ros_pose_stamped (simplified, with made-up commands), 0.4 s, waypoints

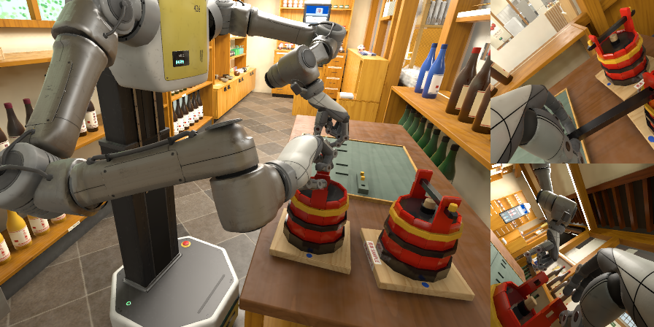R 580 -221 1019, 44 69 -58, -7 67 74, 21, tips 16 32 134, 26 69 136, 7 69 136, -11 43 71. L 551 31 982, -3 1 -100, -98 -21 3, 0, tips 18 -40 122, 20 -62 123, 7 -49 68, -11 -46 60. Base. Camera 642 -735 1267, -36 83 -43, 91 42 4
right_pose: {position: {x: 0.5803, y: -0.2206, z: 1.0190}, orientation: {x: 0.061, y: 0.886, z: 0.403, w: 0.223}}
right_gripper: {position: 0.0206}
right_thumb: {thumb_x: 0.0155, thumb_y: 0.0322, thumb_z: 0.1344}
right_index: {index_x: 0.0262, index_y: 0.0692, index_z: 0.1359}
right_middle: {middle_x: 0.0073, middle_y: 0.0689, middle_z: 0.1357}
right_ring: {ring_x: -0.0108, ring_y: 0.0433, ring_z: 0.0714}
left_pose: {position: {x: 0.5505, y: 0.0308, z: 0.9819}, orientation: {x: 0.779, y: -0.627, z: -0.014, w: 0.005}}
left_gripper: {position: 0.0000}
left_thumb: {thumb_x: 0.0179, thumb_y: -0.0396, thumb_z: 0.1217}
left_index: {index_x: 0.0198, index_y: -0.0617, index_z: 0.1231}
left_middle: {middle_x: 0.0068, middle_y: -0.0486, middle_z: 0.0676}
left_ring: {ring_x: -0.0107, ring_y: -0.0463, ring_z: 0.0600}
base: {forward: 0.0000, left: 0.0000, turn_left: 0.000}

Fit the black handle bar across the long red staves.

right_pose: {position: {x: 0.5788, y: -0.2125, z: 1.0190}, orientation: {x: 0.065, y: 0.885, z: 0.405, w: 0.221}}
right_gripper: {position: 0.0207}
right_thumb: {thumb_x: 0.0154, thumb_y: 0.0323, thumb_z: 0.1344}
right_index: {index_x: 0.0262, index_y: 0.0693, index_z: 0.1359}
right_ring: {ring_x: -0.0108, ring_y: 0.0433, ring_z: 0.0715}
left_pose: {position: {x: 0.5581, y: -0.0098, z: 0.9819}, orientation: {x: 0.780, y: -0.625, z: -0.019, w: 0.008}}
left_gripper: {position: 0.0004}
left_thumb: {thumb_x: 0.0219, thumb_y: -0.0616, thumb_z: 0.1107}
left_index: {index_x: 0.0231, index_y: -0.0413, index_z: 0.1103}
left_middle: {middle_x: 0.0068, middle_y: -0.0484, middle_z: 0.0678}
left_ring: {ring_x: -0.0106, ring_y: -0.0461, ring_z: 0.0603}
base: {forward: -0.0001, left: 0.0003, turn_left: 0.000}
